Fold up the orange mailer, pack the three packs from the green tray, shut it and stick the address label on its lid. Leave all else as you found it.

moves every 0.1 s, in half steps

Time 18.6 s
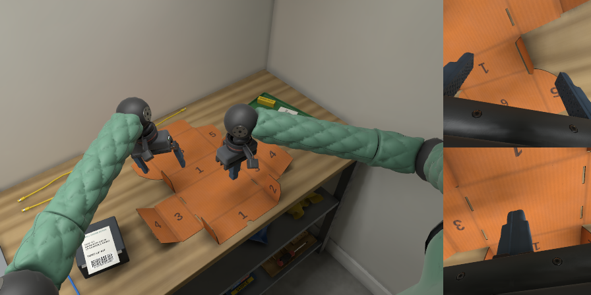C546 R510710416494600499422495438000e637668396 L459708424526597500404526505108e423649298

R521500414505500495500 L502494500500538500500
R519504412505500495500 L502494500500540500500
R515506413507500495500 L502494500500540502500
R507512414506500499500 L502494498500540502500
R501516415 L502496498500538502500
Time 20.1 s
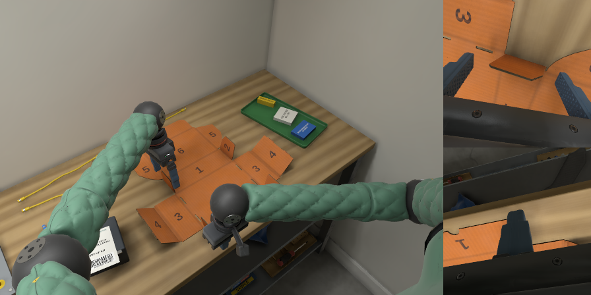C546 R503724369495600507422500438000e629687380 L459721425515597481440524576108e434643311

R500498498
hold
hold
R498500500
hold
L500496496
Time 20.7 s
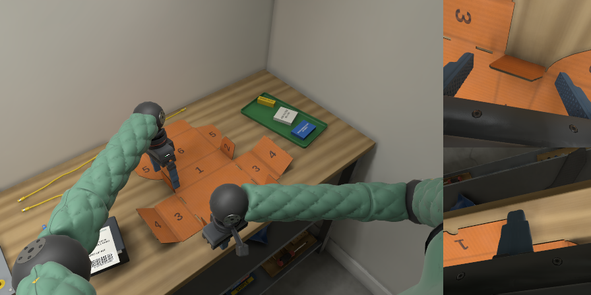C546 R502725370495600507422500438000e629687380 L459721425515597481440524576108e434644311

R500496496
hold
R495496505502500502500 L507496489
R487494521503500504500 L521494476
R482484528511500509500 L528484469
R481472526520500515500 L526472471
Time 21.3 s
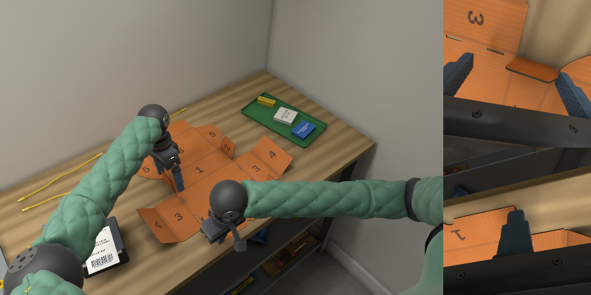C546 R500723374491599510422500438000e629686381 L462720421515597481439524576108e431645308

R481466524526500519500 L522462472
R474466531530500522500 L529460465
R469468540531500524500 L534464458e484500486
R466476548531500526500 L538474452e486504484
R465484550531500526500 L542488455502500500500e488512482
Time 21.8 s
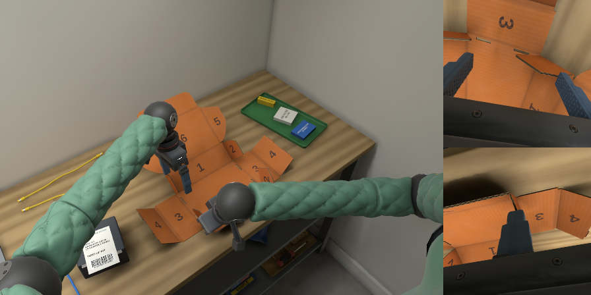C546 R494716382473590533422500438000e632684382 L469711413514597482439522576109e424645302

R468492546531500524500 L542500457509500505500
R473498537526500519500 L537512460517502512500
R480502528518500514500e502498500 L526520467522502517500
R488508519511500507500 L517526474518500516472
R495508509506500503500 L508528481511500509500
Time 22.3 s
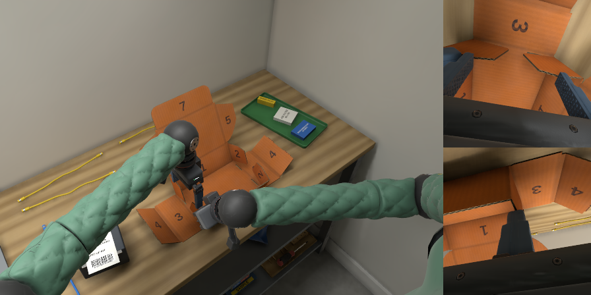C546 R488713390460577550422500438000e634684382 L476713405501600499438501578108e418648294

R516500504498500498500 L503524488502500502460
R550484500487502490500 L501520494498500498460
R574466507482500486500 L500514498498500498476
R575466526479498487500 L500506496500500500500
R568474549479498491500 L499506496
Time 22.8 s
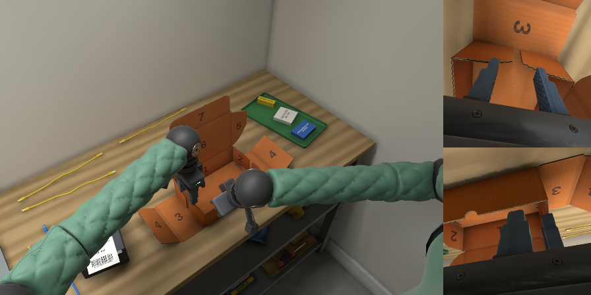C546 R502709395466585539422498437000e643674387 L477716404500600500438500579047e418649293

R562484568477500493500e557412545 L499508496
R559488578477500493500 L499510496
R558490582479498493500
R559490580478498495500
R558490582478500495500
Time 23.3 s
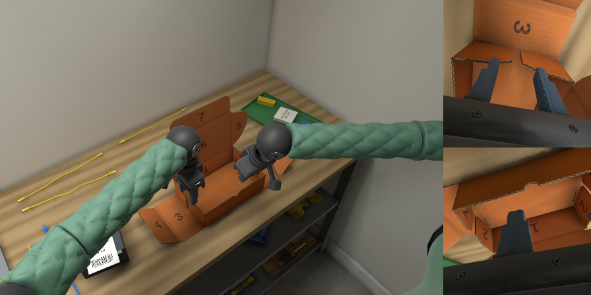C546 R517707416470593521422489438000e658651396 L477716404500600500438500579046e418649292

R559492580478498495500
R561494578480498496500
R563496576482498498500
R563498574484498500500
R563498576484496500500
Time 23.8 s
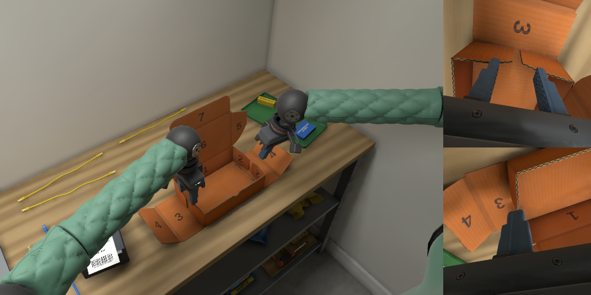C546 R533706437472596504423480439000e668630400 L477716404500600500438500579046e417649292

R563500576484496500500
R563498578484498500500
R563500574484498500500
R554506567482496500500
R541518558480496499500
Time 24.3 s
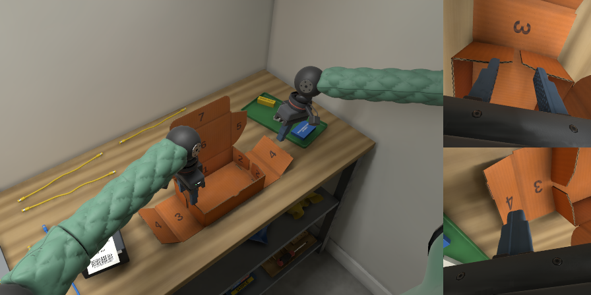C546 R548708457472595487425470441000e671621402 L477716404500600501438500579046e417649292

R523538541482496498500
R509560527486496496500
R500556512
R500528502
R500502498500500500500
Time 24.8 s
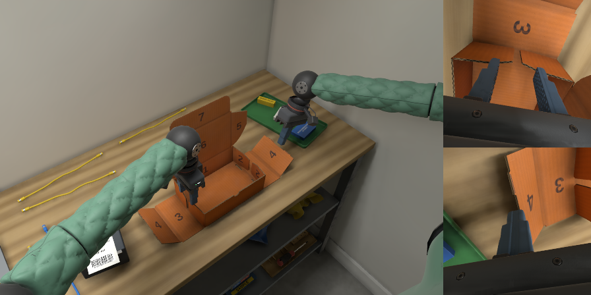C546 R551719462473594479426466442000e665634401 L477716404500600500438500579046e417649292

hold
hold
R491516491
R482530482
R475520475495500507500
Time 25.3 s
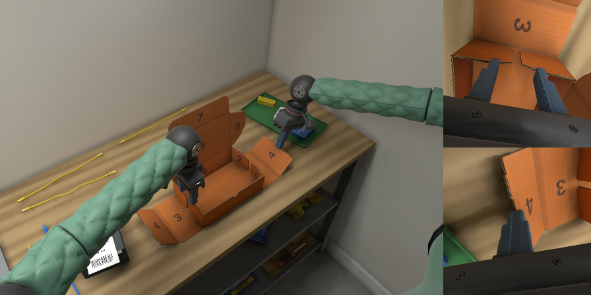C546 R548722460473594478426465442000e663636401 L477716404500600500438500579046e417649292

R471498472490500515530
R470480470492502519500
R466466469494504519540
R460466465493504521540
R453476460491506525535
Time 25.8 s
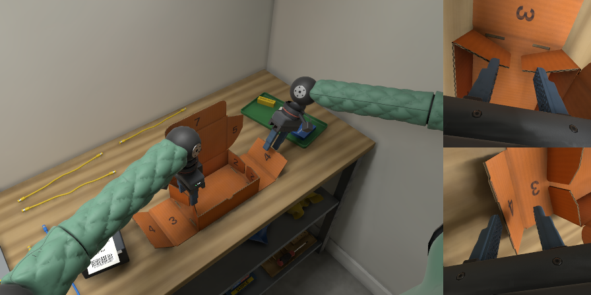C546 R539717453457586472433449446053e664639399 L477716404500600500438500579046e417650292

R447482453488506529500
R440488446486506529500
R435496441488506529500
R436494448491506525500
R445486453494504515500
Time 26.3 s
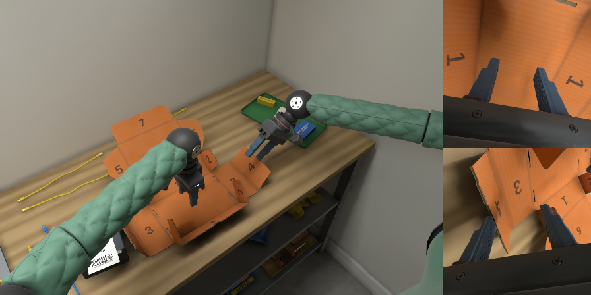C546 R524715441438571468444431455060e664649393 L477718404500600500438500579046e418650292

R453480458499502506496
R471490472513504494500
R488506484524508485495
R497512496531510480500
R496512498531508480500
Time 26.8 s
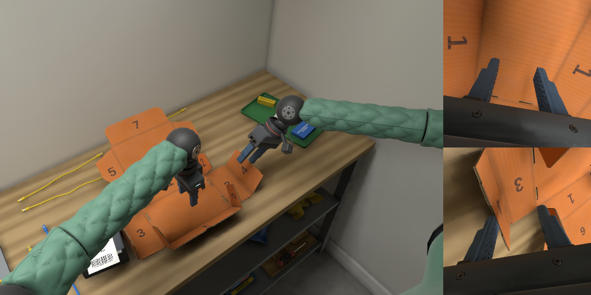C546 R519714437444581484435445448052e664647395 L477717404500600500438500579046e418650292

R496514500531508480500
R494514501533506480495 L500498498500500500487
R492516501533506482500
R494520501533504482492
R496526501534504482500
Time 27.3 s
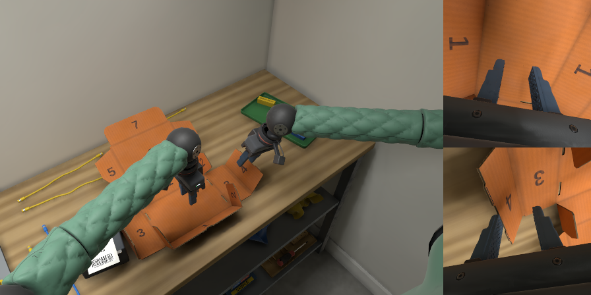C546 R519717439461591513424475440041e661646397 L477717404500600500438500579033e418650292

R494532503534504484493
R493542505534502486500
R490550503532500488496 L498498498
R490546503525500497500
R497534506517500506493
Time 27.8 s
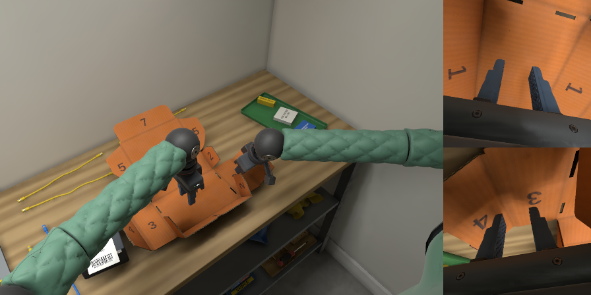C546 R518727441470588538422501438025e656656394 L476718404500600500438500578033e418650292

R509516505509500507500
R514504504503500504500
R510498503
hold
hold
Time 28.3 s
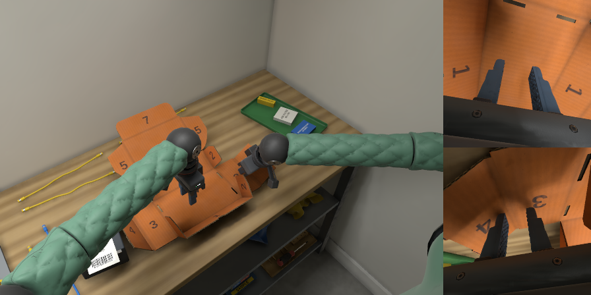C546 R520729442468586540422500438025e658656392 L477717404500600500438500579033e418650292

R498496500500500500475
R500496498
hold
hold
hold
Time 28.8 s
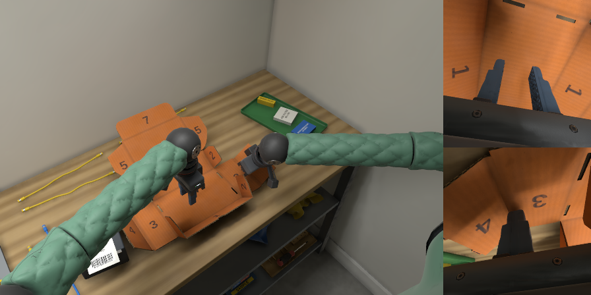C546 R520729442468586540422500438000e658656392 L477717404500600500438500579033e418650292

R504490500495500507500
R507484505490500513500
R506488503498500504500
R500498498507500491500
hold
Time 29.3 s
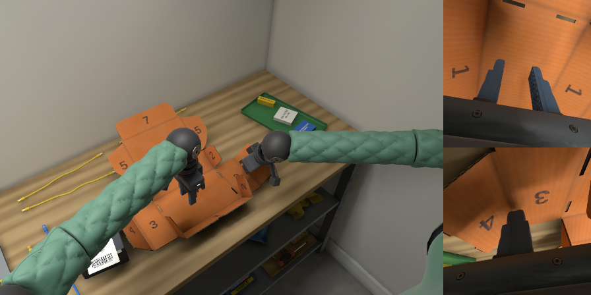C546 R520728443467586540422499438000e659654392 L477717404500600500438500579033e418650292

R498498498504500497500
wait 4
R500496496
hold
hold
hold
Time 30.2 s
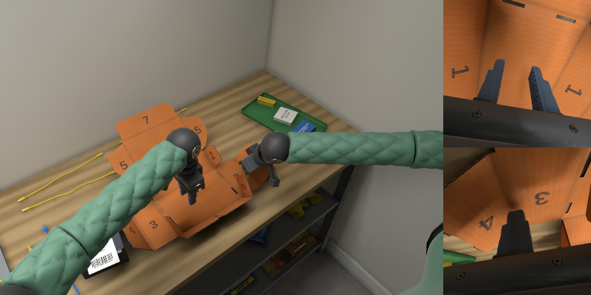C546 R520728443468585541422500438000e659655392 L477718404500600500438500579033e418650292

R516458484498504498500 L492482503498500498540
R528422469496506498500 L481468508495502495540
R532410452496504498500 L477462509495502495540
R530424437497502496500e526446515 L477466507495502495540
R522434424 L472466511495502495531
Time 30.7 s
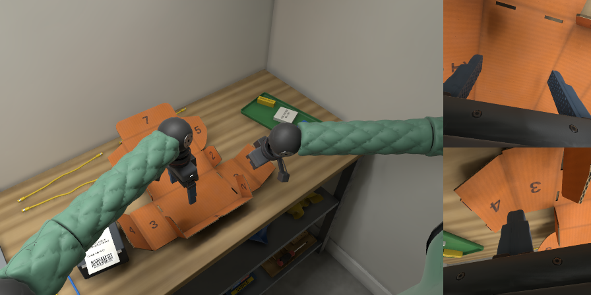C546 R526714436470587540420500440000e666643395 L474712406503600497439504579087e417647293

R511444415496500498500 L470468512493502495500
R493462410496500498500 L470474510493502495500
R475476412496500498500 L470478510495502495500
R453492409496500498500 L466480512495502495500
R441498410496500498500 L466482512493500495500
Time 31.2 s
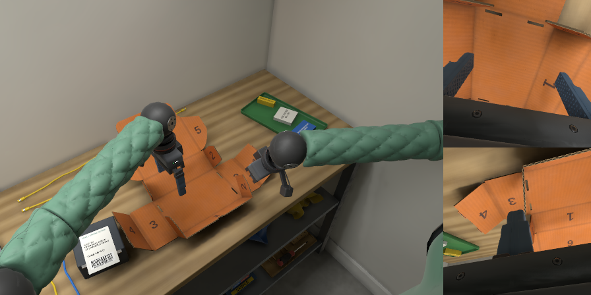C546 R523704412472589537420500440000e664648394 L465705410508599490441512580108e416643296

R435502411496500498500 L464488512493500495500
R436504413 L465492510493500495500e513484524
R435506411498500498500 L465496508493500495500e513484522
R434504413496500498500 L465498506495500495500
R429504421496500498500e404576480 L467504504495500495500
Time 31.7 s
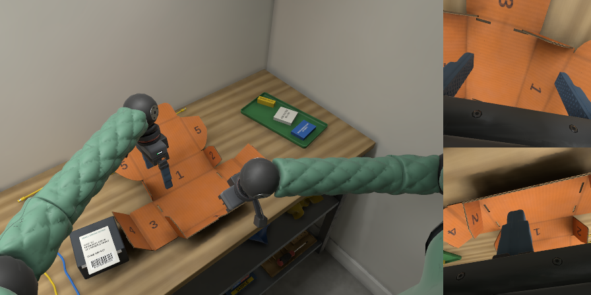C546 R506706390474590534420500440000e643673388 L456704413512598483442521579108e417639299

R423508424e396572479 L468510502495500495500
R418512431 L472512500
R415516435498500498500 L472516498
R414522443 L477522493
R422528450 L481528488
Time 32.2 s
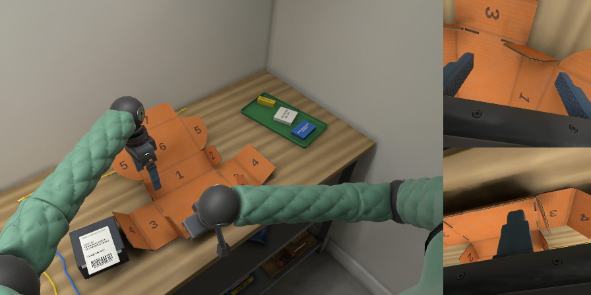C546 R484710373476591533420500441000e617691380 L448709413515597481442524578108e418640299

R452520468 L489520489
hold
hold
hold
R500498498
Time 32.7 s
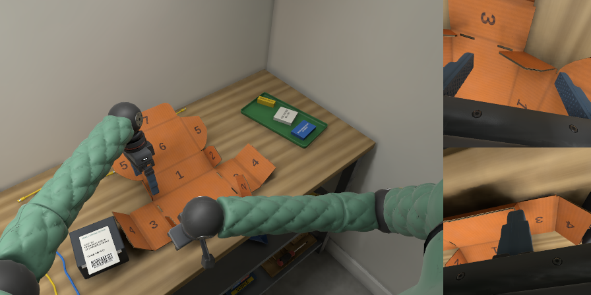C546 R478713370476591533420500441000e610694378 L447712412514597481442524578108e418641299

L499498496
hold
R498498498
hold
R500498498
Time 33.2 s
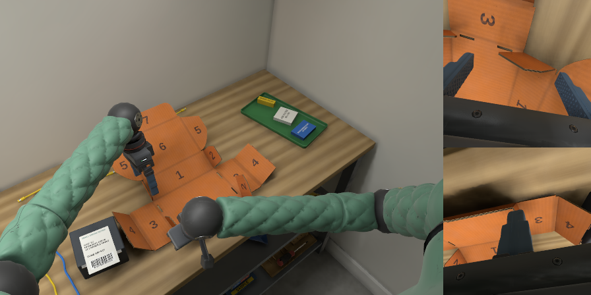C546 R478713370476591533420500440000e610694377 L446712412515597481442524578108e418641298

hold
hold
R490508513502500502500 L510504483
R481516526504500502500e492492513 L520508470
R480510528507500505500e494492513 L525500465
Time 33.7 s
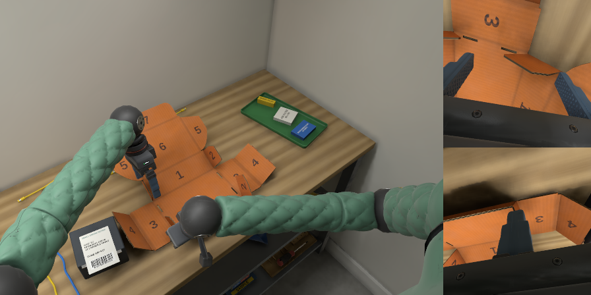C546 R476715373475591534420500441000e610694378 L448713410514597481442524578108e417643296

R485498522513500510500 L524484467
R490494519515500512500 L528482467
R489494521517500512500 L533486466500500500500
R487496523517500512500 L534496466505500505500
R485498524517500512500 L533506466515500510500
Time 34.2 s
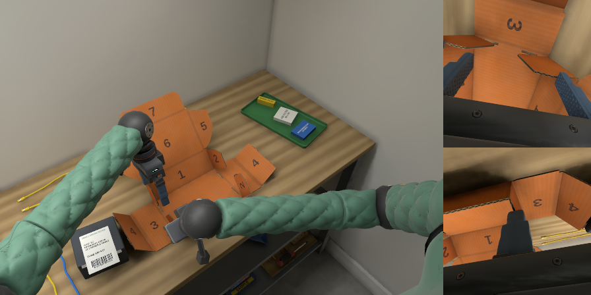C546 R473714379467583545420500441000e612692379 L456711402513598483442521578108e412645290

R485502524515500510500 L524516469522500517500e480512467
R485506520513500508500 L517522474526500519472e480510467
R490508513507500505500 L506524481519500512500
R503506504502500500500 L502524482507500505460
R534490500491500493500 L500520488500500500460
